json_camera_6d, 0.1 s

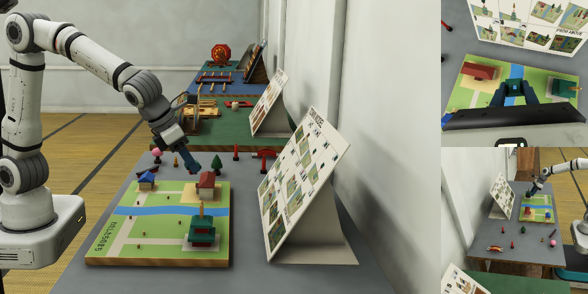R -69 45 1091, 49 79 36, 27 26 -93, 35. Base. Camera 495, 0 -96 -28
{"arm": {"position": [-0.069, 0.045, 1.091], "rotation": [0.831, -0.549, 0.086, 0.267, 0.260, -0.928], "gripper": 0.035}, "base": [0.000, 0.000, 0.000]}

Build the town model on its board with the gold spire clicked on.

{"arm": {"position": [-0.059, 0.053, 1.034], "rotation": [0.854, -0.521, 0.000, 0.159, 0.262, -0.952], "gripper": 0.000}, "base": [0.000, 0.000, 0.000]}
